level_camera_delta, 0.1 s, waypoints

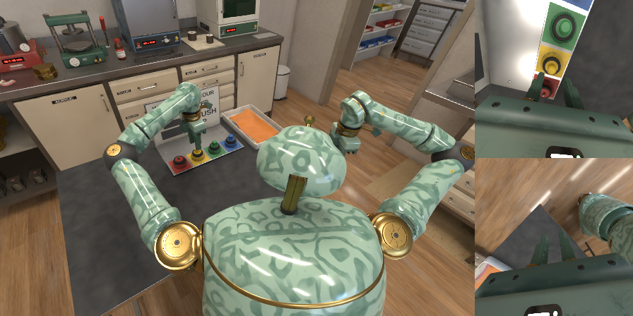R 351 562 598, 0 100 0, 8 0 -100, 22. L -152 595 713, 0 100 0, 60 0 -80, 38. Base. Camera 691, 1 68 73, 100 -2 0

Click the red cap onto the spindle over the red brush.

R501501500500500500500 L501500500499501500500 B511430568
